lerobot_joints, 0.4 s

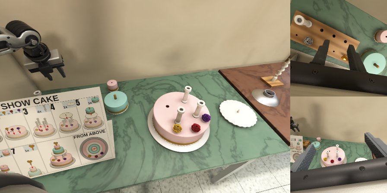R joints 5 55 75 136 -59 87 -8, 259 -308 556, 76 63 -16, 65 -73 22, 110. L joints 91 83 -98 95 -107 71 57, 441 527 223, 25 22 -94, 67 -74 0, 41. Torso joints 465. Base. Head 18 46. Camera 116 25 579, 66 21 -72, 31 -95 0
{"right_j1.pos": 4.8, "right_j2.pos": 55.3, "right_j3.pos": 74.9, "right_j4.pos": 135.6, "right_j5.pos": -59.3, "right_j6.pos": 87.2, "right_j7.pos": -7.6, "right_grip.pos": 100, "left_j1.pos": 90.5, "left_j2.pos": 83.5, "left_j3.pos": -97.8, "left_j4.pos": 94.5, "left_j5.pos": -107.0, "left_j6.pos": 71.0, "left_j7.pos": 57.0, "left_grip.pos": 37, "t1.pos": 464.9, "forward.pos": 0.0, "left.pos": 0.0, "turn_left.pos": 0.0, "pan.pos": 18.0, "tilt.pos": 46.2}

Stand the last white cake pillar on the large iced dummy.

{"right_j1.pos": 4.8, "right_j2.pos": 55.3, "right_j3.pos": 74.9, "right_j4.pos": 135.6, "right_j5.pos": -59.3, "right_j6.pos": 87.2, "right_j7.pos": -7.6, "right_grip.pos": 100, "left_j1.pos": 85.7, "left_j2.pos": 87.1, "left_j3.pos": -98.1, "left_j4.pos": 82.8, "left_j5.pos": -105.1, "left_j6.pos": 65.1, "left_j7.pos": 54.2, "left_grip.pos": 37, "t1.pos": 464.9, "forward.pos": 0.0, "left.pos": 0.0, "turn_left.pos": 0.0, "pan.pos": 18.0, "tilt.pos": 46.1}
